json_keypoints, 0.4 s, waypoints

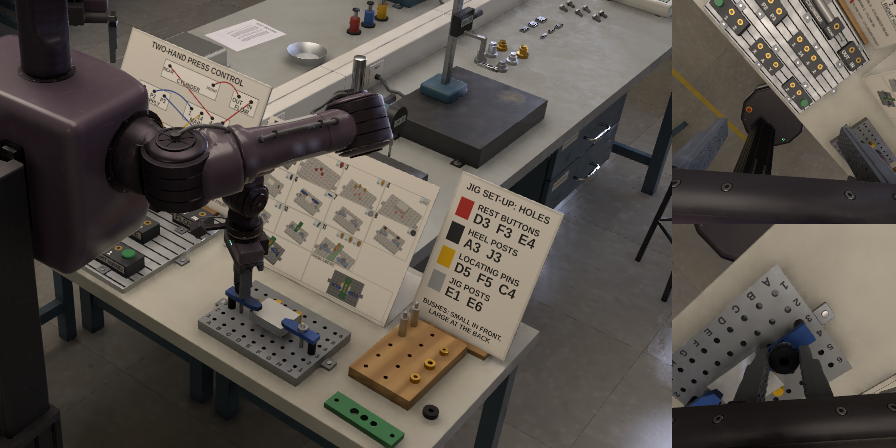R 370 -136 88, 0 0 -100, 61 79 -1, 29. L 367 250 453, 0 0 -100, 64 -77 0, 110. Base. Camera -858 -992 1274, 73 39 -57, 52 -85 8
{"right": {"points": [370.5, -135.4, 208.5, 355.2, -155.2, 88.6, 385.1, -116.6, 88.3]}, "left": {"points": [367.1, 250.1, 573.3, 408.8, 200.2, 453.4, 325.5, 300.0, 453.3]}, "base": [0.0, 0.0, 0.000]}

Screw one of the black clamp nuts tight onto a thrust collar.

{"right": {"points": [370.6, -134.7, 207.8, 353.7, -144.3, 87.9, 386.9, -126.2, 87.8]}, "left": {"points": [367.4, 250.2, 573.3, 409.1, 200.1, 453.4, 325.8, 299.9, 453.3]}, "base": [-0.2, 0.0, 0.000]}
